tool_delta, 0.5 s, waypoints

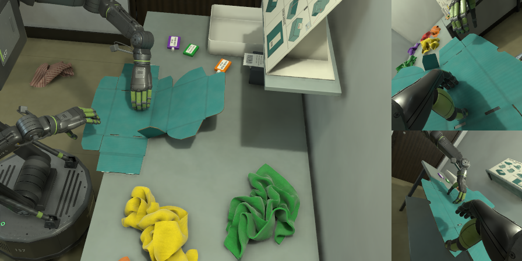R -330 1174 1077, 32 90 29, 66 -43 62, 73, tips 15 3 125, 21 91 126, 4 91 125, -12 91 122, -27 93 108. L -163 1212 1257, 0 100 0, 2 0 100, 64, tips 16 -6 124, 21 -85 125, 4 -84 125, -12 -86 122, -27 -88 109. Base. Camera 2028, 3 74 68, 100 -4 0

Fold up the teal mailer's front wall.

R609488579455490514501t500500500i500500500m500500500r500500500l500500500 L504503514500501500485t499493500i500500501m500499501r500500500l500500500 B500500500
